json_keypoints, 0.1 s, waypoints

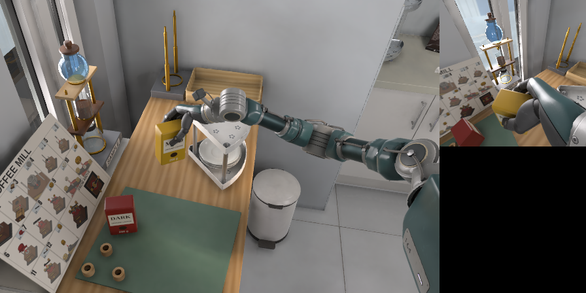R 676 -380 257, 58 37 -73, 53 -85 -1, 46, tips 15 15 125, 21 75 125, 4 76 125, -12 76 121, -27 77 110. Base. Camera 527 437 993, 0 -73 -69, -100 -5 5
{"arm": {"points": [606.8, -423.3, 344.1, 658.8, -351.6, 256.7, 693.6, -407.4, 256.4], "thumb": [14.6, 14.6, 124.6], "index": [21.3, 75.0, 125.3], "middle": [3.7, 75.5, 125.2], "ring": [-12.5, 75.7, 121.3], "little": [-27.4, 76.9, 109.5]}, "base": [0.0, 0.0, 0.000]}

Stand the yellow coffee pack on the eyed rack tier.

{"arm": {"points": [522.7, -483.6, 413.5, 573.1, -413.0, 326.7, 604.1, -454.2, 326.5], "thumb": [15.4, 26.8, 123.3], "index": [21.3, 69.6, 125.1], "middle": [3.9, 71.2, 124.1], "ring": [-12.3, 75.0, 121.8], "little": [-27.4, 77.0, 109.5]}, "base": [-0.1, 0.0, -0.001]}
